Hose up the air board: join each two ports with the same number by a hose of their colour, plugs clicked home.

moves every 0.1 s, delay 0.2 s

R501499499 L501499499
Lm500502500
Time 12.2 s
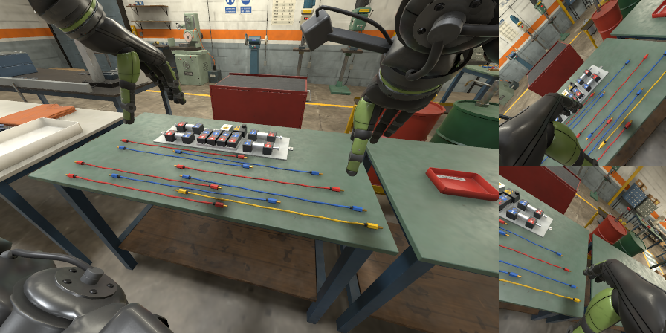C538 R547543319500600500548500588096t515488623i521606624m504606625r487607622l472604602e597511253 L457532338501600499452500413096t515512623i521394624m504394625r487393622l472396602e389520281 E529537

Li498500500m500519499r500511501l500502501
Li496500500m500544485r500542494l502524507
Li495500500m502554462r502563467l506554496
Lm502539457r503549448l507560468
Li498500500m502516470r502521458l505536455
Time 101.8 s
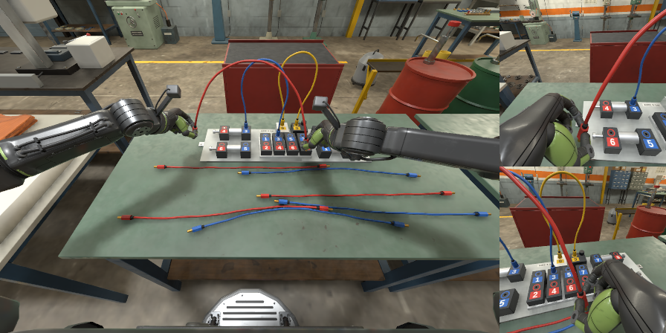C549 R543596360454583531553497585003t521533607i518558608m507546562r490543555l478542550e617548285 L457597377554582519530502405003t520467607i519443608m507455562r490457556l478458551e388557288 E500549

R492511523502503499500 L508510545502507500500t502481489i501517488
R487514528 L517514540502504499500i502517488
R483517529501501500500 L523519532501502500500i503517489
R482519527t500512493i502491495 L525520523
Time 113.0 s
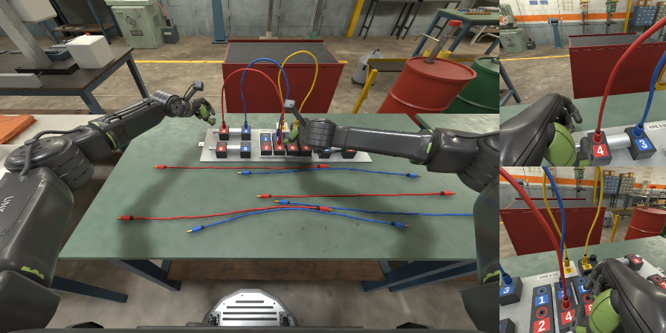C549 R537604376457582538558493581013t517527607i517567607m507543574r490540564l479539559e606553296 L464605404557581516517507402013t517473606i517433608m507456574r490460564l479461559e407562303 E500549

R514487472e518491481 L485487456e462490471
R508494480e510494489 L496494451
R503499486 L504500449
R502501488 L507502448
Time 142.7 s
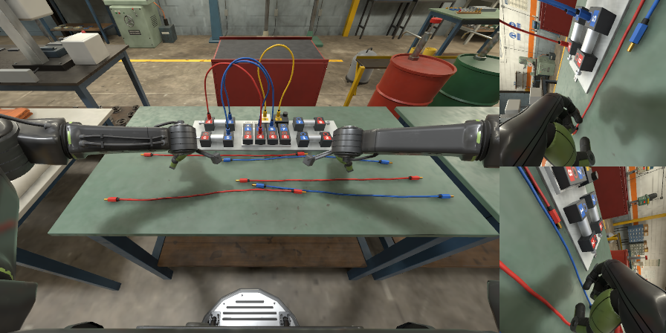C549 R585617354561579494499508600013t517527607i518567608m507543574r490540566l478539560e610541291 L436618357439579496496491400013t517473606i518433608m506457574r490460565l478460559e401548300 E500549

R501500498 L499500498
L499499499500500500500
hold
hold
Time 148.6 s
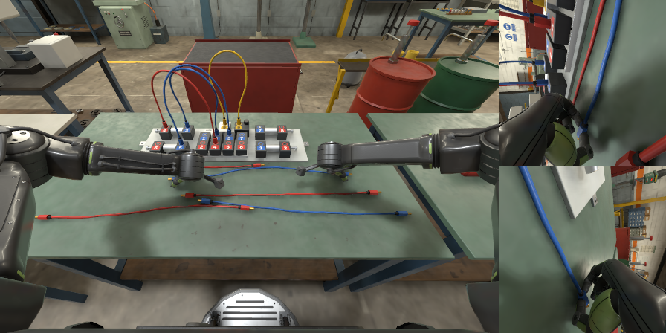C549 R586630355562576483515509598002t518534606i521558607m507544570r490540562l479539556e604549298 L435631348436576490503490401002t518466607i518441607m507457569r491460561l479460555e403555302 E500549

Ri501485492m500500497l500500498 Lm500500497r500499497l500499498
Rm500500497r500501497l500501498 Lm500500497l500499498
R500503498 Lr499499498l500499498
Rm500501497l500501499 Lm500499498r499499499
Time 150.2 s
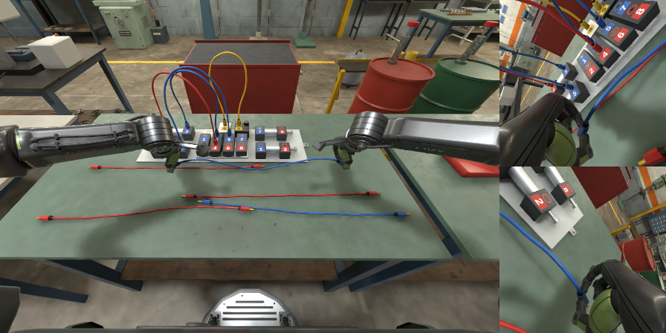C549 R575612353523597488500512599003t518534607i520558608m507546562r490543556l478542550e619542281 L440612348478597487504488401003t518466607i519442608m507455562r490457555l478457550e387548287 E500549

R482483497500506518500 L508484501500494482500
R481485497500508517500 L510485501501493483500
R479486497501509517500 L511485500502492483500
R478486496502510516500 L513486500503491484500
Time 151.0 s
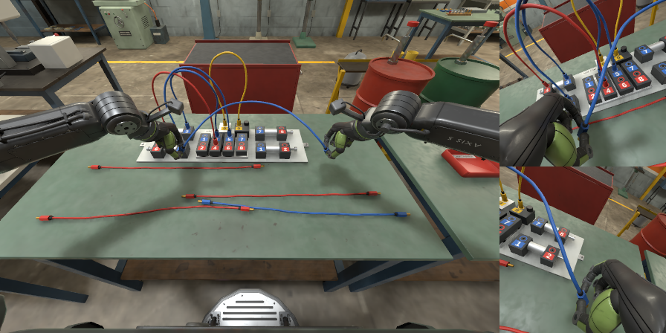C549 R557599351470595494516511598003t518534607i520558608m507546562r490543556l478542550e623542276 L452599350530595494519488403003t518466607i519442608m507454562r490457555l478457550e381548280 E500549

R472494497508514509500 L522493500509487491500
R471494497509514509500 L523495499509487491500
R474494498508513508500 L520495499508488492500
R479495498507510506500 L516495499506490494500
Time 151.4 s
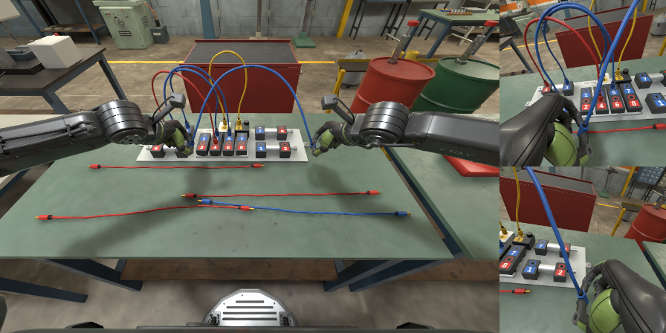C549 R542595351455588515537503593003t518534607i520558608m507546562r490543556l478542550e620543281 L463595351545588516538497408003t518466607i519442608m507454562r490457555l478457550e383551283 E500549

R487496498504507504500 L510496499504494496500
L504498499
L501499499501500500500
hold
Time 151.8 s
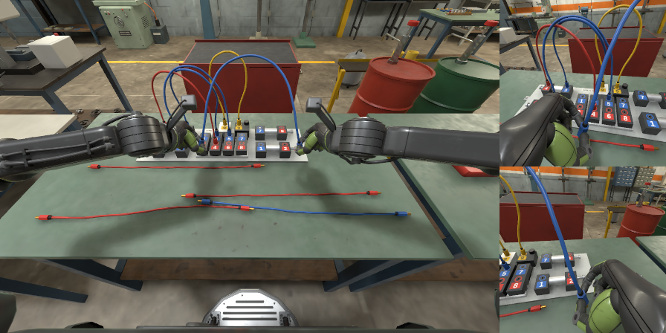C549 R536593351452584525547500588003t518534607i520558608m507546562r490543556l478542550e617545285 L467594351548584525547499412003t518466607i519442608m507454562r490457555l478457550e385552286 E500549

Rt502511494i500489494 L500499498
hold
hold
R501500499
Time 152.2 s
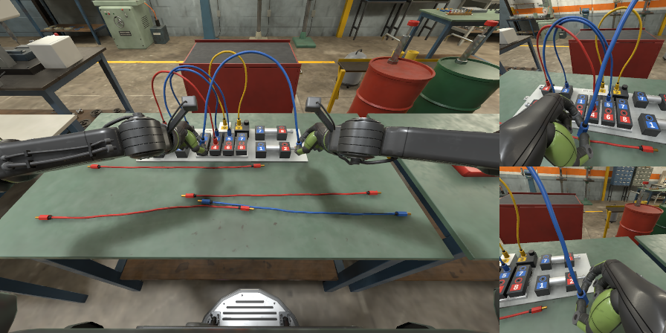C549 R536593351452584525547501588003t519533607i519558608m507546562r490543556l478542550e617545285 L467594351548584526547500412003t518466607i519442608m507454562r490457555l478457550e385553286 E500549

hold
hold
hold
hold
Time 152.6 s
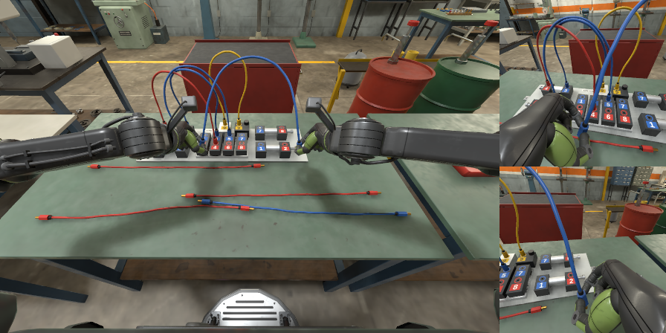C549 R536594351452584525547501588003t519533607i518558608m507546562r490543556l478542550e617545285 L467593351548584526547500412003t518466607i519442608m507454562r490457555l478457550e385552286 E500549

hold
hold
R499500510501498499500 L507500505500496500500
R499501524502496499500t500511494i502491495 L516502511501492500500t501489493i501508496r500500501l500501500
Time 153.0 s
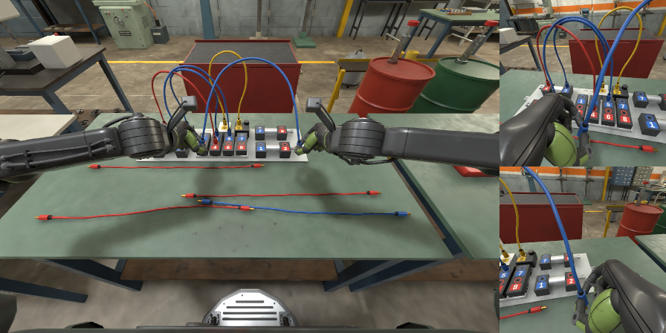C549 R536594351452584525547501588003t519533607i518558608m507546562r490543556l478542550e617545285 L467593351548584526547500412003t518466607i519442608m507454562r490457555l478457550e385552286 E500549

R499503537502495500500 L525504518502489501500t501490494e535502533
R499504545502494500500i502490495 L530504523502486501500e544500537
R498503548502493499500t501513493i502488493 L533504524502485501500
R498503548503493499500t501515492i502487492e480500519 L533504523502485501500i501507497
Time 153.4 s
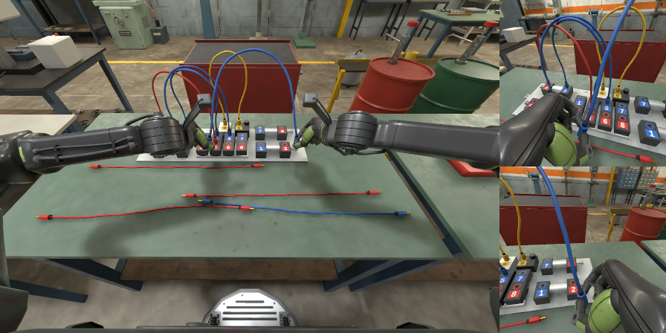C549 R536595364451584524541498591003t519533607i519558608m507546562r490543556l478542550e613546290 L475595358544584533558501419003t518466607i518442608m507454562r490457556l478458550e399554299 E500549

R498502548503493499500t501516491i503485491 L532504523502485501500t501489494i502508496
R498502546503493499500t501518490i503484490 L530505525503485501500t501490495i501507497
R498502537503494499500t502519488i503482488 L525509530502488501500t501489494i501508496
R498501526502496499500i504483489 L518515535501492500500e541508510
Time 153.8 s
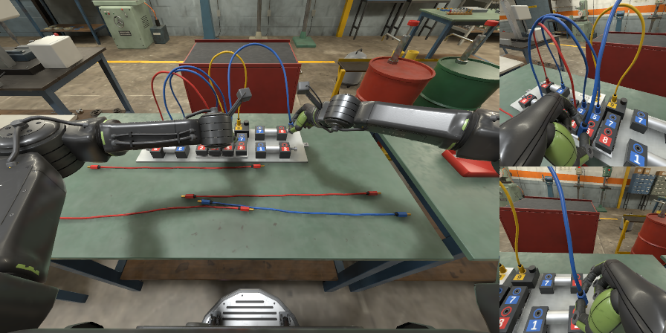C549 R534597385450584521531495595003t519533607i519558608m507546562r490543556l478542550e603546298 L489598369534583544575504434003t518466607i519442608m507454562r490457556l478458550e421556310 E500549

R498499513 L509518535501496500500t501488493i502510495e531508506
R498498503t500516491i503486492 L502518533t501486492i502512494e522509503
R499498499501500500500t499511494i502490495m500500499r500501499 L498517529t502484490i503513492
Rt499509495i502492496 L497516525t502482489i503515491
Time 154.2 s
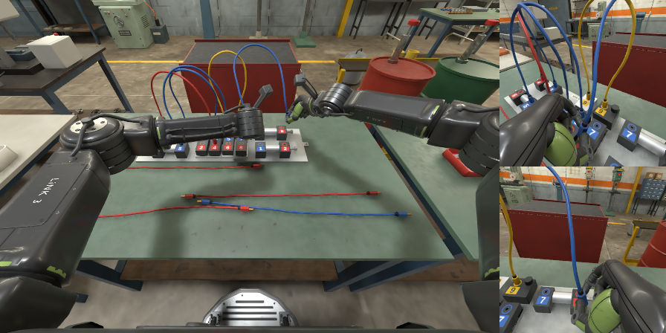C549 R534598395449584520526493596003t520533607i518558608m507546562r490543556l478542550e599546301 L496605384528583548582506443003t518466607i518442608m507454562r490457556l478458550e435559313 E500549

Rm500499500r500501500 L497513522t502481488i503516490
L498509518
L497506513
L498503508t502483489i502515491
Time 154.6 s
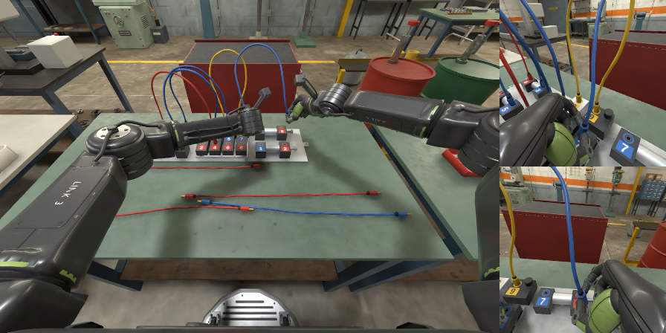C549 R534598395449584520526492596003t519533607i519558608m507545562r490543555l478542550e599547301 L495612396528583548582506443003t518466607i520442608m507454562r490457556l478458550e441563313 E500549

R499498498 L498501504t501487492i500511494r499500499
Lt501491495i501507497l501499500
hold
hold
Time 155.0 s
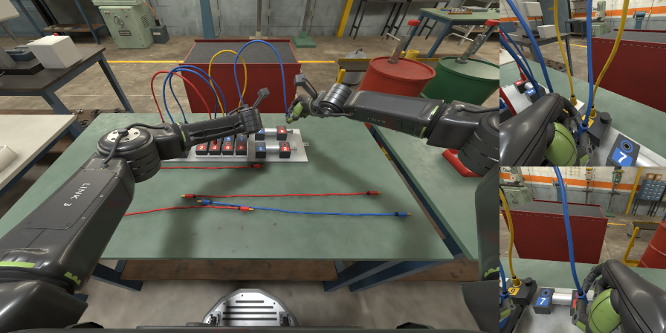C549 R534598395449584520526492596003t519533607i519558608m507545562r490544555l478542550e599547301 L495614399528583548582506442003t518466607i518442608m507454562r490457556l478458550e443564313 E500549

Li501507496
hold
R498499498 L498498498
R497499498
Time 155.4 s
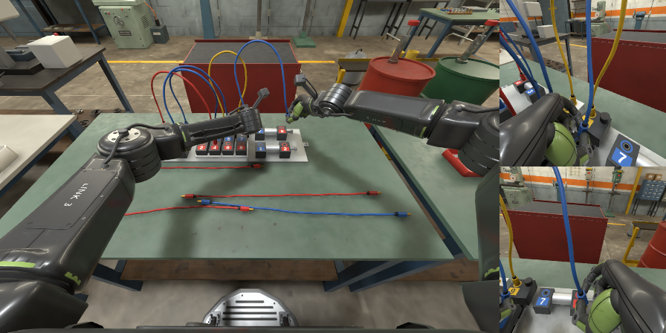C549 R534598395449584520526492596003t519533607i519558608m507545562r490544555l478542550e599547301 L495614399528583548581506442003t518466607i519442608m507454562r489457555l478458550e443564313 E500549

hold
hold
hold
L499503498
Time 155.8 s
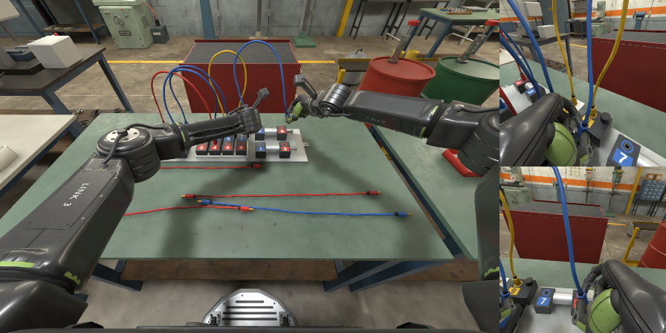C549 R534598395449584520526492596003t519533607i519558608m507545562r490544555l478542550e599547301 L495613399528583548582506442003t518466607i518441608m507454562r489457555l478458550e443564313 E500549

L499508497
L499509496
L498506496
L497503497
L496502497
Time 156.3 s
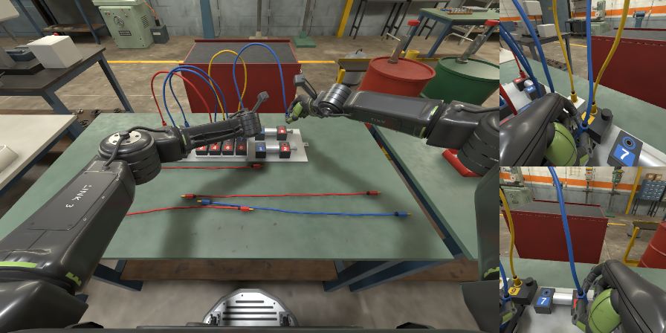C549 R534598395449584520526492596003t519533607i519558608m507545562r490544555l478542550e599547301 L495617398528583549582506442003t518466607i518441608m507454562r489457555l478458550e442566312 E500549

L495501496
L495501495l500501501
Lt500489495i502510495
Lt500487493i502512494
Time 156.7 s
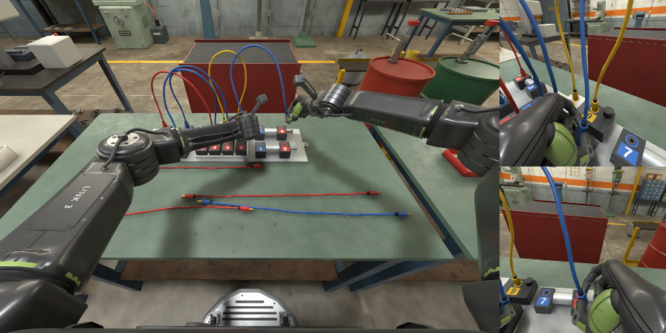C549 R533598395449584520526492596003t519533607i519558608m507545562r490544555l478542550e599547301 L494617397529583549581506442003t519466607i519441608m507454562r489457555l478458550e440567312 E500549

Lt500485492i502513493
Lt500484491i502515492
Ri501491495 Lt500482490i503516491
Li502516490
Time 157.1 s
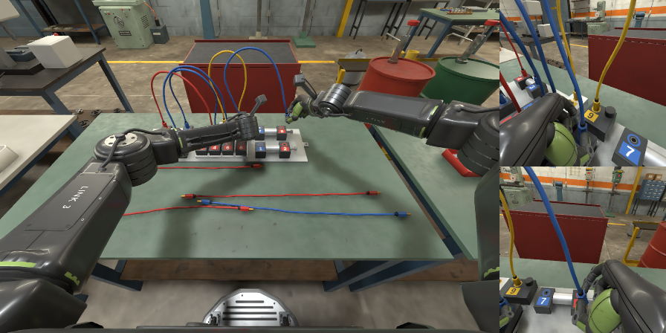C549 R533598395449584520526492596003t518533607i519558608m507545562r490544555l478542550e599547301 L494618397529583548581506442003t519466607i519442608m507454562r489457555l478459551e440567312 E500549

L498502499t502475484i503522484
L498505499t503474482i504523482e503500500
L498507498t503473481
L498509498
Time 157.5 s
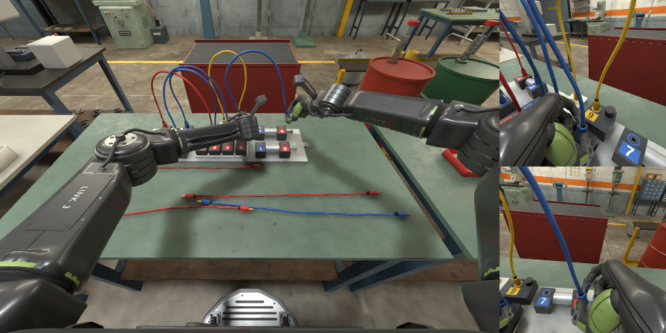C549 R533598395449584520526492596003t518533607i520558608m507545562r490544555l478542550e598547301 L494618397529583549581506442003t519466607i519442608m507454562r489457555l478459551e440566313 E500549

L499507498
hold
hold
hold
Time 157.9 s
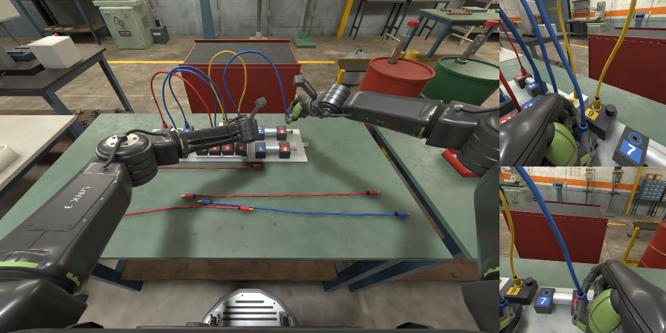C549 R533598395449584520526492596003t518533607i520558608m507545562r490544555l478542550e598547301 L493619397528582549581506442003t521466607i518442608m507454562r489457555l478459551e441567313 E500549

hold
L499503498
L499501499t500478485i504519486m500501502r500501502l501500501
Lt498490494i501507495m500501506r501504504l501500503
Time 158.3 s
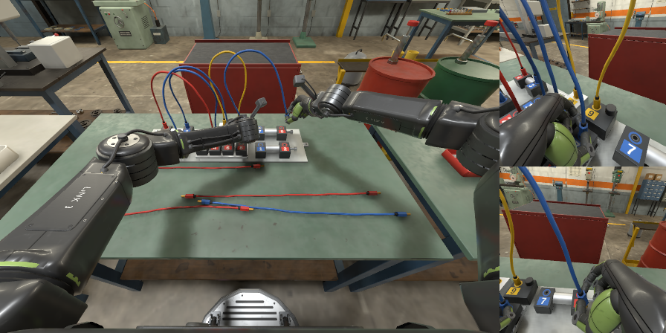C549 R533598395449584520526492596003t518533607i520558608m507545562r490544555l478542550e598547301 L494619397528583549581506442003t520466607i518442608m507454562r489457555l478459551e441567313 E500549

L499500499t497502498i499496499m500502508r501502508l501501505
Lt497505500i499493500r500501505l501502507
Lt498506501i499493501m500500505r500500503
Lt499504501i499495501m500500505r500500502
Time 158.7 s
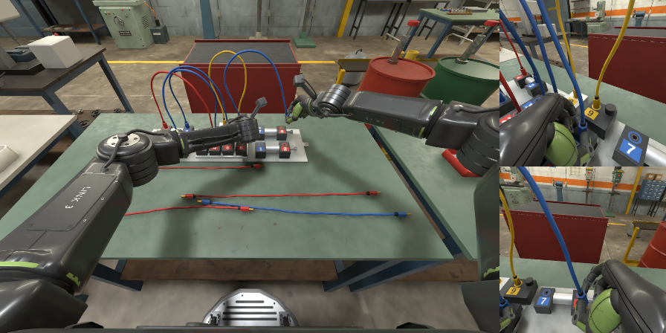C549 R533598395449584520526492596003t518533607i520558608m507545562r490544555l478542550e598547301 L494620397528583548581506442005t518468606i518438607m507457569r490460563l479460556e441567312 E500549

Lt500501500m499499505r500500502
L496496500m499499505r500500502l500500501
L497486501m500498505r500500502
L498475502m500497505
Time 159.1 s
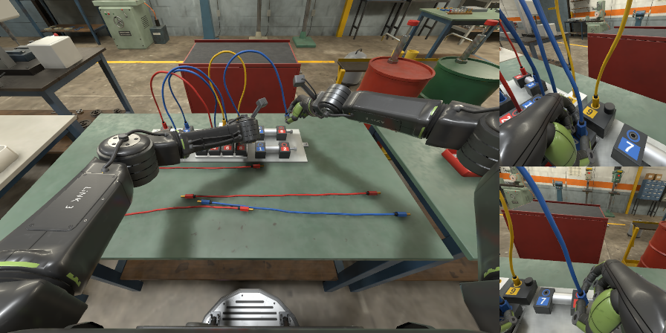C549 R533598395449584520526492596003t518533607i520558608m507545562r490544555l478542550e598547301 L494620397528583548581506442010t517471607i517434608m506458573r490460565l479461559e441567312 E500549

L498480501m500497503
Li500501500m500499500
L500497499i500502500
Lt500496500i501505500m500500498
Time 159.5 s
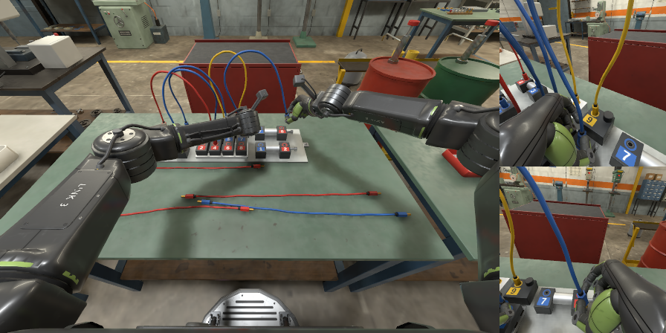C549 R533598395449584520526492596003t518533607i520558608m507545562r490544555l478542550e599547301 L494613397528583548581506442012t518471607i517433608m506456578r490460566l479461560e441564313 E500549

L499498499i501505500m500501498
Li501505500m500501498
Lt500498500i500504500
hold
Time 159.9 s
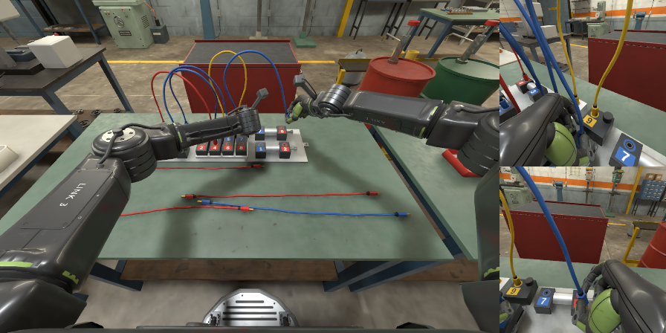C549 R533598395449584520526492596003t518533607i520558608m507545562r490544555l478542550e599547301 L494613397528583548582506442005t518468607i518439608m506457575r490460566l479461560e441564313 E500549

Lt500498500
Lt500500499i500503499
Lt500497497i501506497m500500498r500500498l500500498
L499500499t500500499i500502499m500499500r500500499l500500499
L499503499t500500501i500498501r500500501l501500500
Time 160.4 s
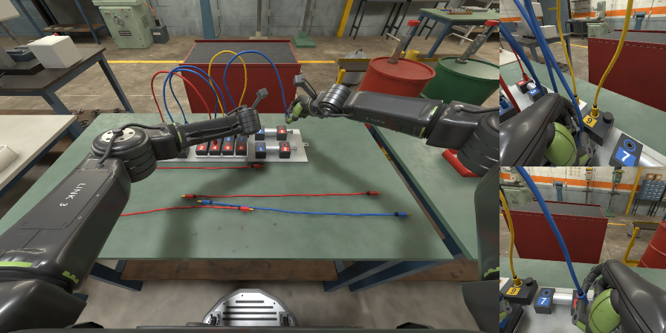C549 R534598395449584520526492596003t518533607i520558608m507545562r490544555l478542550e599547301 L494613397528583548582506442000t518465605i519443607m506457574r490460566l479461559e441564313 E500549

L499506498t500500501i499497501m500500501r500500501l500500501
L499505497t500500501l500500501
L499504497t499496501i500505500
L498506498500500501500i500500501
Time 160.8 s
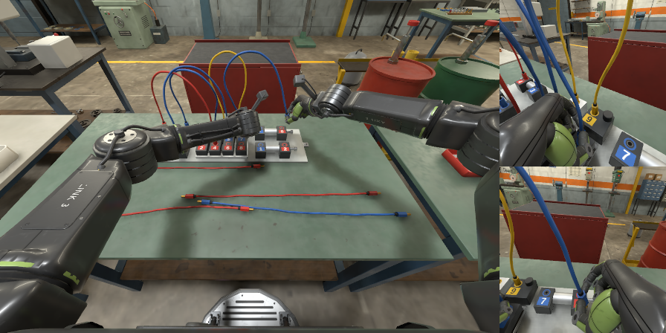C549 R534598395449584520526492596003t518533607i520558608m507545562r490544555l478542550e599547301 L494614397529582549581506442000t518464605i518441608m506457574r490460566l479461560e441565313 E500549

L498509498499500501500t499502501
L499513498t499498499i501504498m500500499r500500499l500500499
L499517498t500494497i502509496m500500497r500500497l501500497e506506500
L499519498498500501500t500490496i502512495e505505499
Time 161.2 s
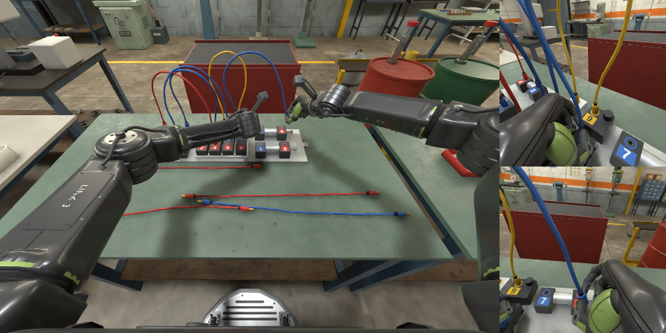C549 R533598395449584521526492596003t518533607i520558608m507545562r490544555l478542550e598547302 L494615398528582549581507442000t519462604i519442607m506457574r490460566l478461560e441566313 E500549

L499517498m500500497r500500497l501500497
Lm500500497r500500497
L499517499m500500497r500500497l500500498
Lm500500497r500500497l500500498
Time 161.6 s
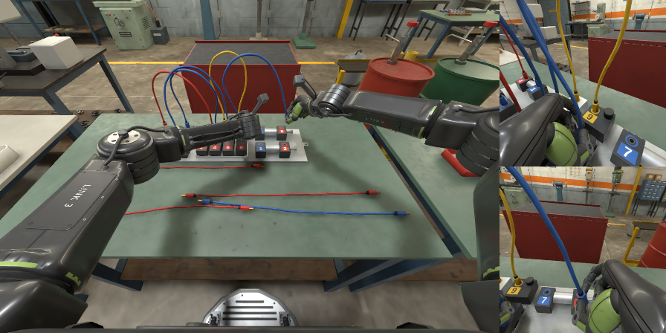C549 R533597396449584521526492596003t518533607i520558608m507545562r490544555l478542550e598547303 L494616398527583549581507442000t520462604i520443606m506457569r490460561l479461555e442565314 E500549

hold
L499516499t499488495i501513494m500500497r500499497l500499498
L498512499t500485493i502516492m500500497l500499498
Rt501509496i501491494 L498507499499500499500
L497502500t500490496i502511495m500500501r500500501l501501501
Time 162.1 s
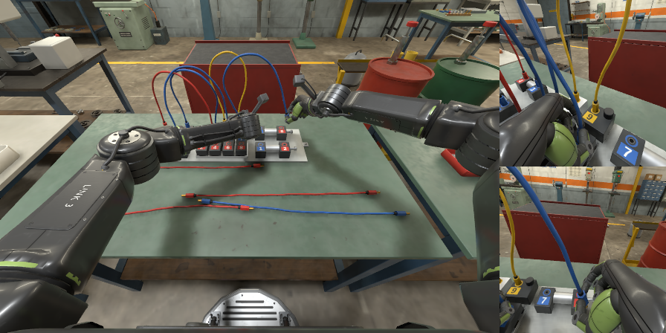C549 R533598395449584521526492596003t518533607i520558608m507545562r490544555l478542550e598547303 L494616398527583549581507442000t520462604i519442606m506457565r491459558l479460553e442565314 E500549

L497498499500499499500t499501500i500501499m500500506l500501502
L498494497t498510503i499491501m500500506r499500505l500501505
L500491493t498511503i497489501m500500506r499501505
L503486487t499510503i498491501m500500505
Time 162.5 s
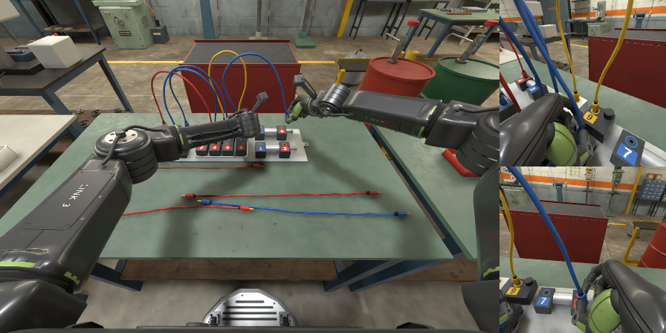C549 R533598395449584520526493596003t519533607i519558608m507545562r490544555l478542550e598547301 L494615396528583549582506443005t518468606i519438607m506457570r490460561l479461556e441565312 E500549

R498498498 L504483481t499503500i498497500r500500502l500500502
R491502503 L501480476t500500499i499499500r500500502e488489500
R482507510 L497478472r500500502l500500502e483488499
R473512518 L492479468i500501500r500500502e479488498
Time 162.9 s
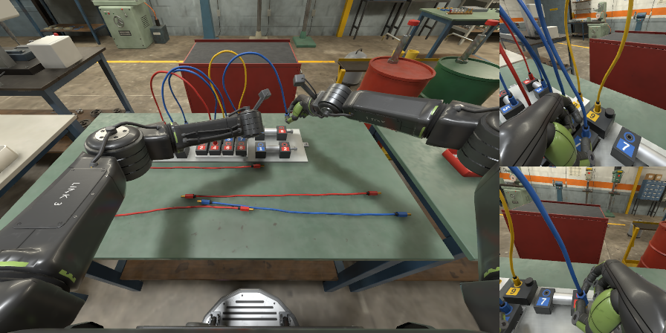C549 R532598396449584520526492596003t519533607i519558608m507545562r490544555l478542550e597547302 L495608390528583549582506443013t517473607i517433608m506457574r490460564l478461558e437561313 E500549

R469515522 L488479466
R471516519500500500500t501510495i501490494 L487483471l501500500
R475515516t501512494i501489493m500500501 L490487478
R478515512t501514493i502487492 L495493487
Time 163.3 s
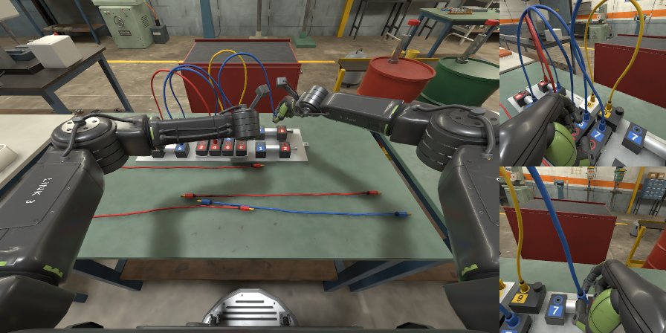C549 R521604404449584520526493596003t519533607i519557608m507545562r490544555l478542550e583552309 L492600376528582549582506443013t517473606i517433608m506457574r490460566l478461560e428557311 E500549

R479513510t501516492i503486491 L499497495
R481509507t501515492
R483505504t500510495i501490494m500501499
R487502502t500509496i501491495
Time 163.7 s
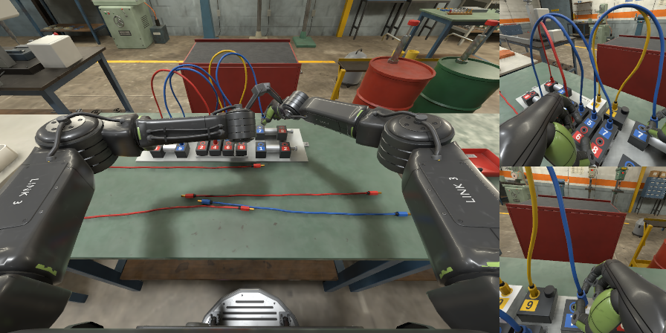C549 R511611409449584520526493596003t519533607i519557608m507545563r490544556l478542550e571557312 L490598373528583549582506443013t517473606i517433608m506457574r490460566l479461560e426556311 E500549

R490500501
R494499499
hold
hold
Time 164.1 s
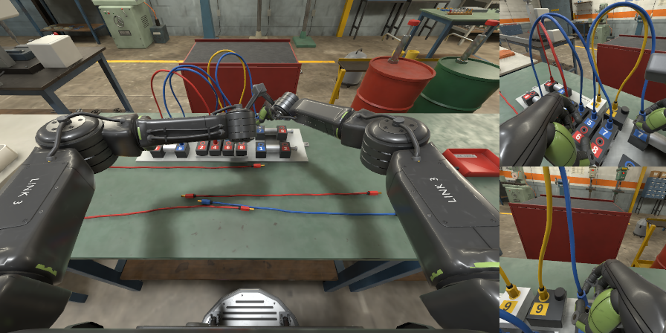C549 R507611410449584520526493596004t519533607i518557608m507546562r490544555l478542550e566558313 L490598373528583549582506443013t517473606i517433608m506457574r490460566l479461560e426556311 E500549

hold
hold
hold
R501498498 L501499499
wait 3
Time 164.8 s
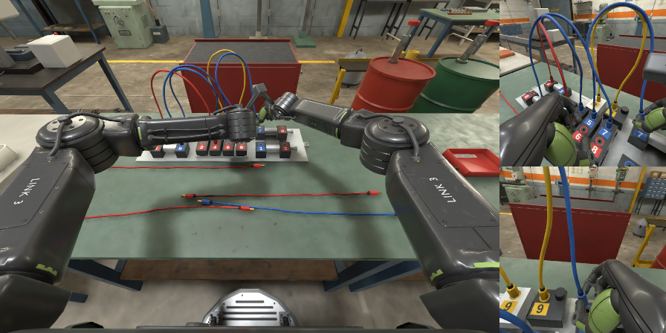C549 R507611410449584520526493596004t519533607i518557608m507546562r490544556l478542550e566558313 L491598373528583549582506443013t517473606i517433608m506457574r490460566l479461560e426556311 E500549

R501503498
R503508497
R503509497
R503506498t499509496i502492495m500499501
R503503498
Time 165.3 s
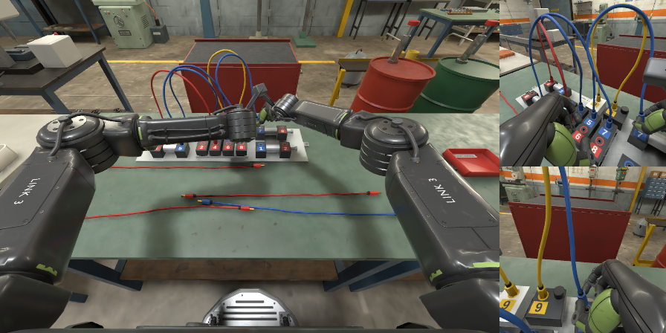C549 R508614410449584520526493596004t519533607i518557608m507546562r490544555l478542550e567560313 L491598373528583549582506443013t517473606i517433608m506457574r490460566l479461560e426556311 E500549

R504502497t499509495i502491495
R506502497t499511494i501490494
R507502498t499513493i501488493
R505502498t500515492i503487492
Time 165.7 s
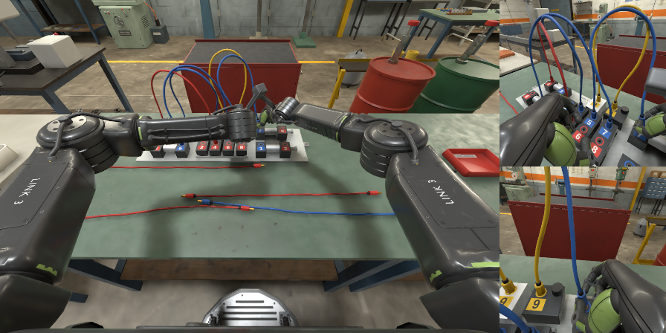C549 R509615410449583520526493596003t519533607i519557607m507545563r490544556l478542550e568560313 L491598374528583549582506443013t517473606i517433608m506457574r490460566l479461560e426556311 E500549

Rt499517491i503485491
Rt500518490i504484490
hold
hold
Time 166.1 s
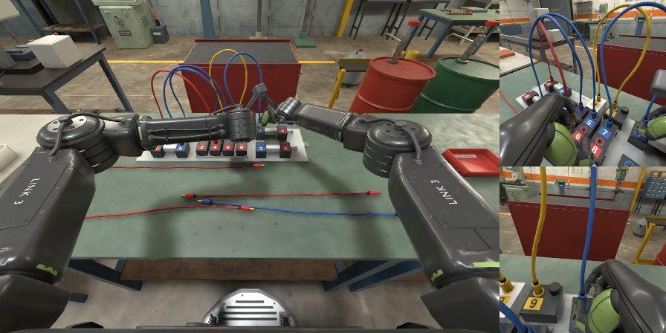C549 R510615410448583520526493596003t520533607i518557607m507545563r490544555l478542550e568560313 L491598374528583549582506443013t517473606i517433608m506457574r490460566l479461560e426556311 E500549

Rt499518490
R503503498t500524485i505479485r500499500
R504503498t501526483i506477483
R505504497t501527482i506477482
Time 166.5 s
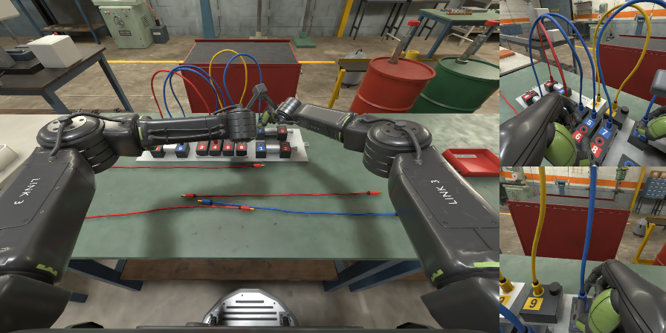C549 R510615410448583520526493596003t520533607i518557607m507545563r490543556l478542550e568560313 L491598374528583549582506443013t517473606i517433608m506457574r490460566l479461560e426556311 E500549

R504507497
R504509498
R503511498
R502508498499501499500
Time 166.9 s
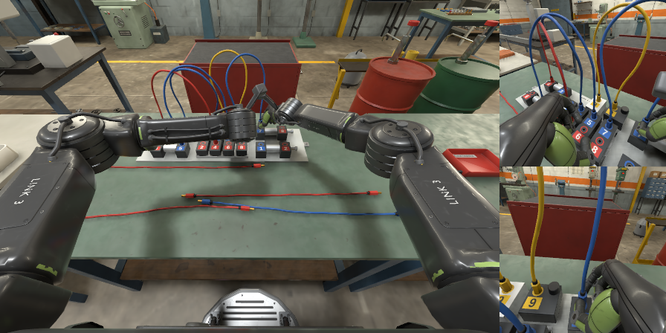C549 R511616410448583520526492596003t520533607i518557608m507545563r490543556l478542550e569561313 L491598374528583549582506443013t517473606i517433608m506457574r490460566l479461560e426556311 E500549

R503508498
hold
hold
R503508498499500499500
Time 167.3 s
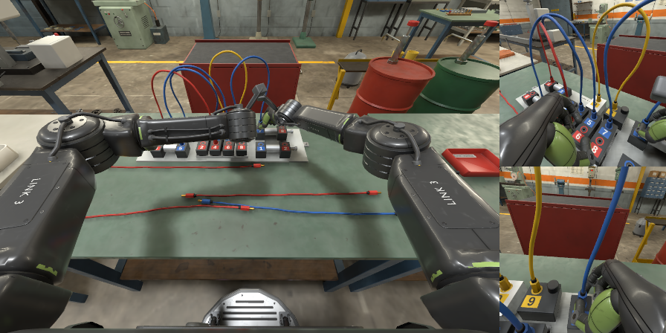C549 R511616410449583521526492596003t520533607i518557607m507545563r490543556l478542550e569561313 L491598374528583549582506443013t517473606i517433608m506457574r490460566l479461560e426556312 E500549

Rt500524484i505478484
R502506498t499512494i502489494
R501503498t500499500i500500501
R500501498500500500500t500497500i500502500
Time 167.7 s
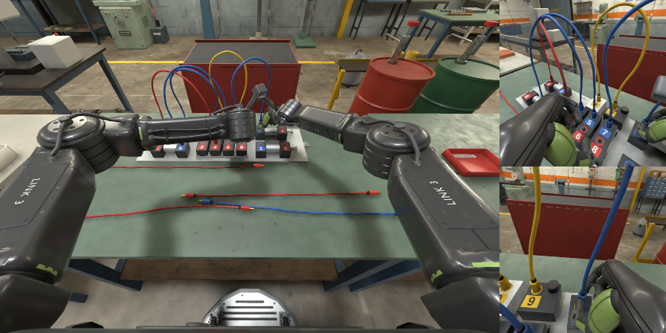C549 R511616410449583520526493596003t520533607i518557607m507545563r490543556l478542550e569561313 L491598374528583549582506443013t517473606i517433608m506457574r490460566l479461560e426556312 E500549

R499500498t500495500i500505500
R499499497t499495501i499507500m500499504r500498502l500499501
R499497497t498498499m500499506r500498506l501498505
Rt497501499m500500506r500499505l500498504
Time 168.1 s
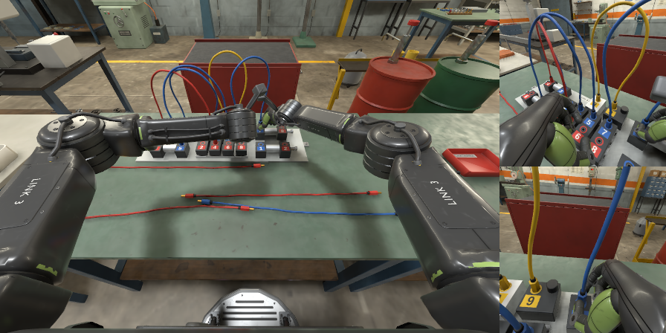C549 R510617409449583520526493596010t520528607i518562608m507544564r490542556l478542551e569561312 L491598373528583549582506443013t517473606i517433608m506457574r490460566l479461560e426556311 E500549

Rm500500506r500499503l500500504
Rm500500505r500501504l500499504
R500492498l501499504
R499482498t500502500i500498500m500500502r500500504l501499503
